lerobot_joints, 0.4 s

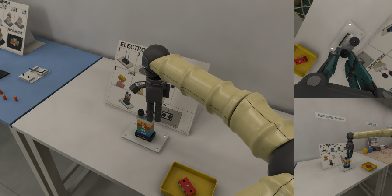R joints 109 30 76 98 106 84 -50, 745 -34 143, 0 0 -100, 90 43 0, 24. Torso joints 580. Base. Camera 200 -351 744, 65 41 -64, 54 -84 1
{"j1.pos": 109.5, "j2.pos": 30.3, "j3.pos": 76.0, "j4.pos": 98.4, "j5.pos": 106.3, "j6.pos": 83.9, "j7.pos": -50.1, "grip.pos": 21, "t1.pos": 580.4, "forward.pos": 0.0, "left.pos": 0.0, "turn_left.pos": 0.0}

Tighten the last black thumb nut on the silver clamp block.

{"j1.pos": 112.9, "j2.pos": 30.1, "j3.pos": 71.8, "j4.pos": 100.1, "j5.pos": 108.7, "j6.pos": 80.6, "j7.pos": -2.4, "grip.pos": 0, "t1.pos": 580.6, "forward.pos": 0.2, "left.pos": 0.0, "turn_left.pos": 0.0}
